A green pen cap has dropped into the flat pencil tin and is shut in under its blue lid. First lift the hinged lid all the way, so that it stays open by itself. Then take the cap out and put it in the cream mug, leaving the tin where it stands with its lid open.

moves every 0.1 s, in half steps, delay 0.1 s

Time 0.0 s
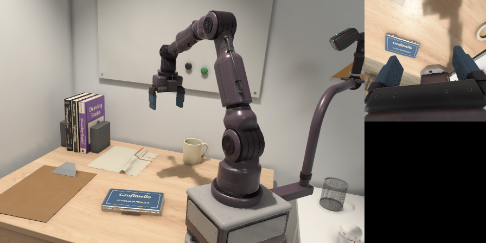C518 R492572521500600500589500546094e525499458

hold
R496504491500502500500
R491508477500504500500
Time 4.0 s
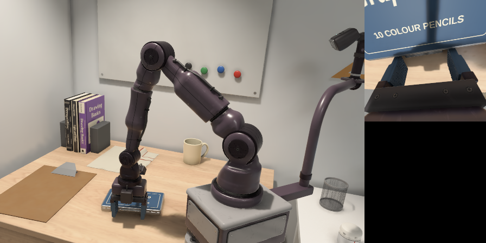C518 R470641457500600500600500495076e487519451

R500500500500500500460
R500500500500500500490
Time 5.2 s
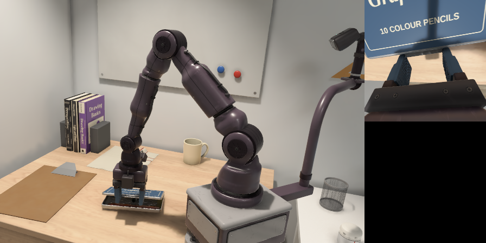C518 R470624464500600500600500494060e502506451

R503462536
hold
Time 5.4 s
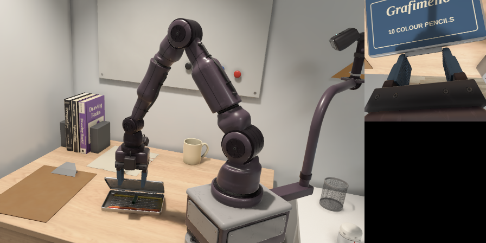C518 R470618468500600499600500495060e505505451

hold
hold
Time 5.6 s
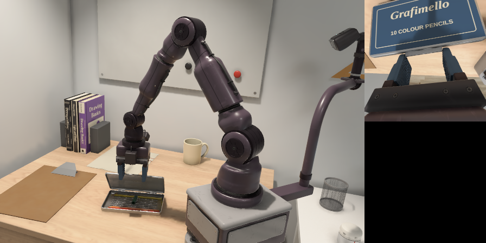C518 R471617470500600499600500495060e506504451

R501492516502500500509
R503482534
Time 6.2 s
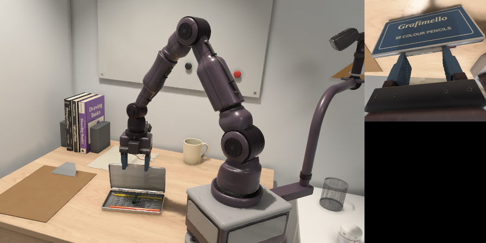C518 R471612481500600500600500495060e509504454

R503504567
R503510558
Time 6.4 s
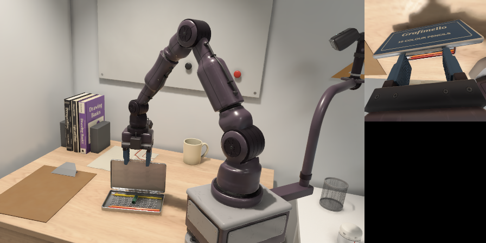C518 R472612489500600500600500495060e509505458

R503510544
R502508530
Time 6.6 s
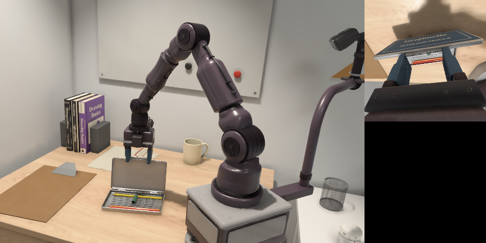C518 R472613495500600500600500494060e509507461

R502506518
R500504510
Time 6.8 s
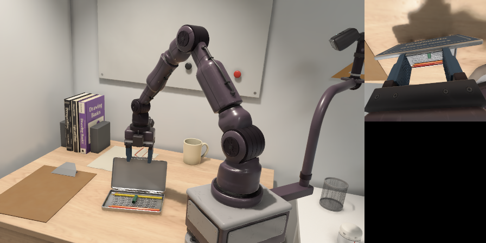C518 R472614497500600500600500495060e509509463

R501502504
hold
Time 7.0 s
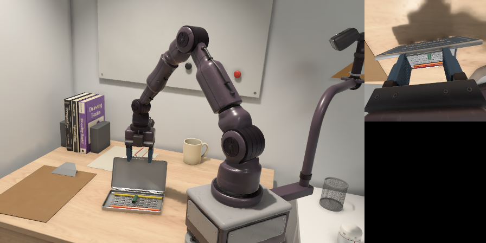C518 R472614498500600500600500495060e509509464

R500500500
hold
R500502500500500500510
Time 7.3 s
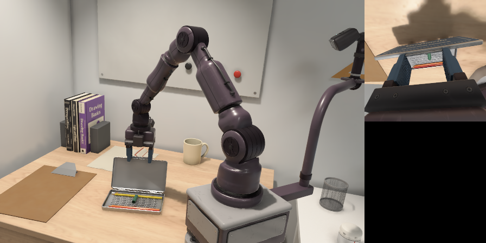C518 R472614498500600500600500494060e509509464

R500502500500500500508
hold
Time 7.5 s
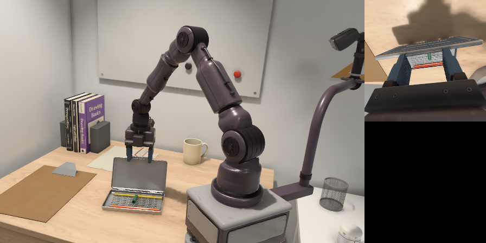C518 R472614498500600501600500495069e509509464

hold
R500498500
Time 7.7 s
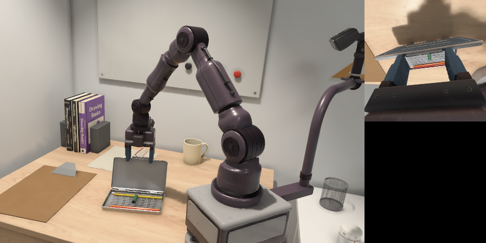C518 R472614498500600500600500495068e509510464

R500490500
R500482500
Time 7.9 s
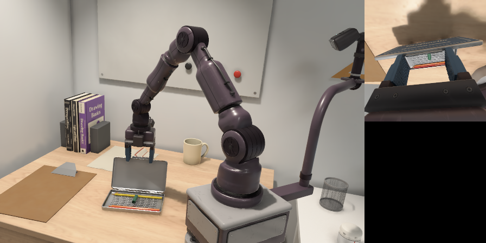C518 R472614498500600500600500495068e509509464

R499484484500502500500
R497492464
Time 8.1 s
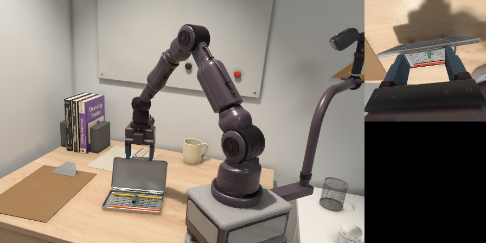C518 R472612498500600500600500494068e509509463

R495504444500504500500
R497516433500506500500
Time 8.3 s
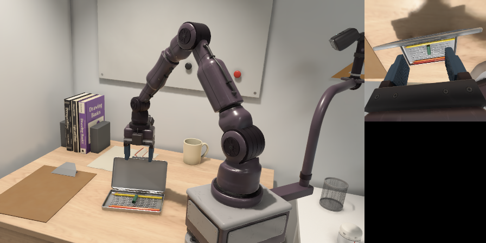C518 R472612493500600500600500493068e510507461

R497538442498506500500
R498558460498504500500
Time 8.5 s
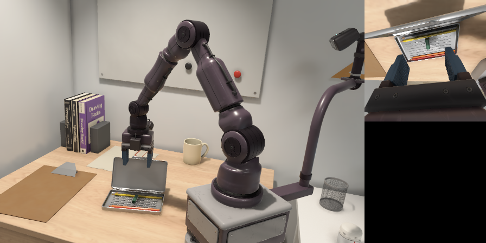C518 R471615485500600500600500490068e507506458

R499570474500504500500
R500568482
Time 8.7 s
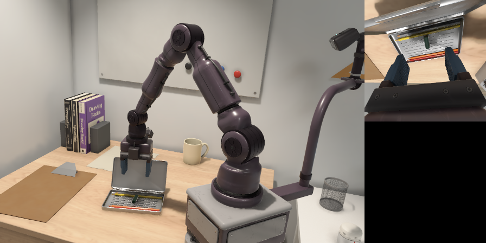C518 R471621482500600500599500490068e505508458

R500556488
R498538492
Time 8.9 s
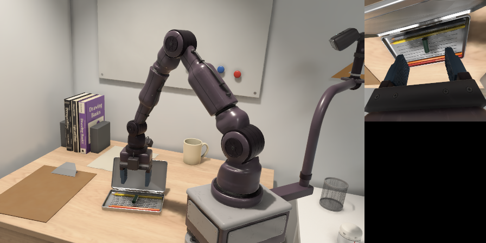C518 R471628481500600500599500489068e501512460

R499518496
hold
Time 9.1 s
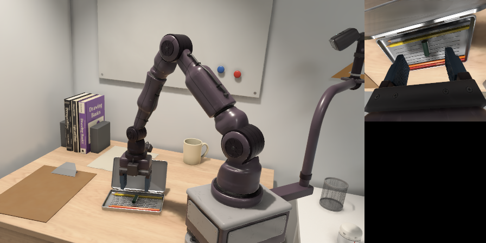C518 R471632480500600500599500489068e498515461

R500500500
hold
R500502500500502500460
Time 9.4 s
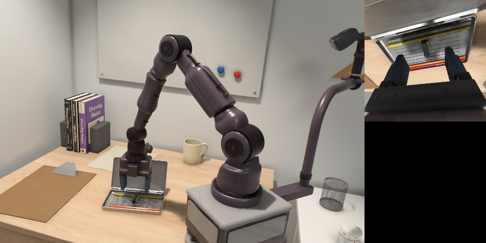C518 R471632480500600500599500489068e498515461

R500516498500500500460
R499530494500498500471
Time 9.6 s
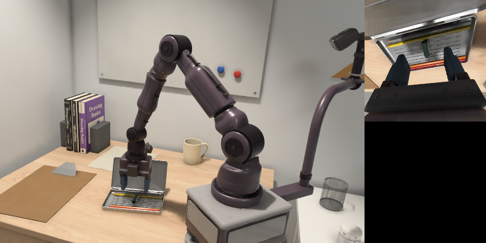C518 R471632480500600500599500488053e498515461

R499534494
R499532496
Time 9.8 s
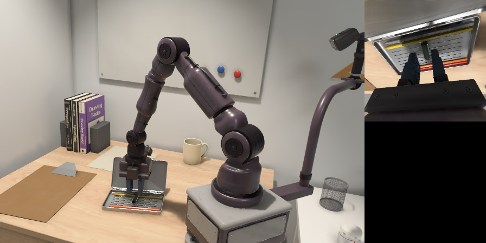C518 R471635479500600500599500489024e496518462

R502528498
R502524498
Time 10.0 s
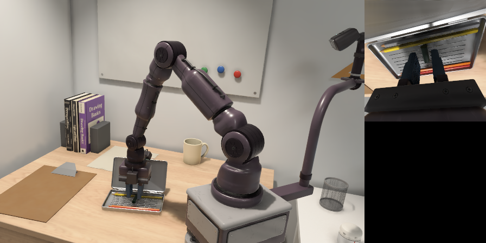C518 R471638479500600500599500489024e494520463

hold
R500504500
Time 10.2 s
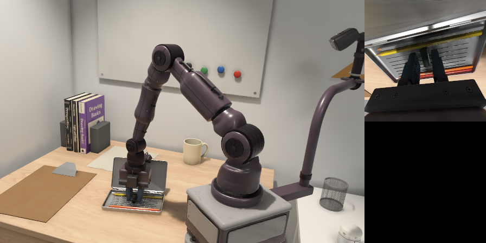C518 R471641479500600500599500489024e493522464

hold
hold
R500500500500500500476
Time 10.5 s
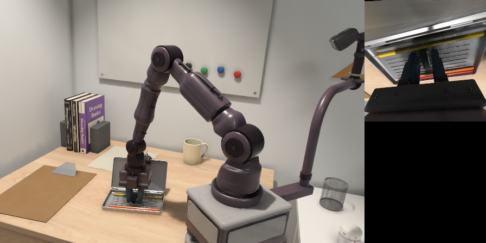C518 R471642479500600500599500489024e493523464

hold
hold
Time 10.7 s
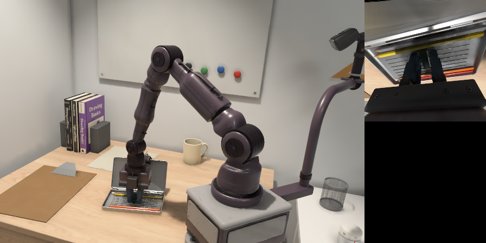C518 R471642479500600500599500489014e493523464

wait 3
R500480500
R500456500e525466493
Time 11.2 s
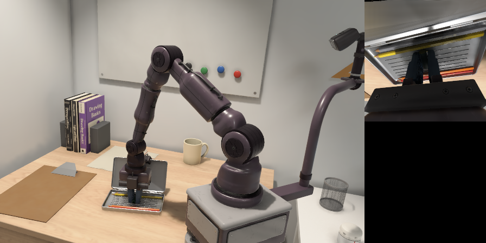C518 R471642479500600500599500489013e493523464

R500430500
R500414502
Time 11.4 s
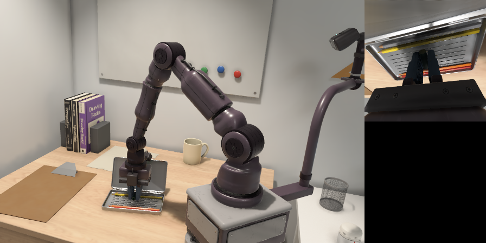C518 R471637479500600500599500489013e495519463

R504404511
R514404522
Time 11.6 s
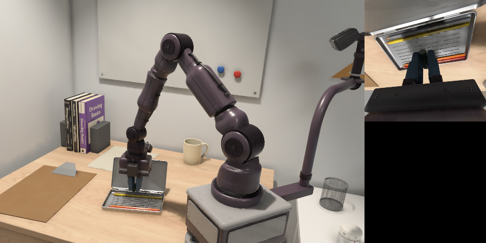C518 R471628479500600501599500489013e500513460

R527418542
R537436562
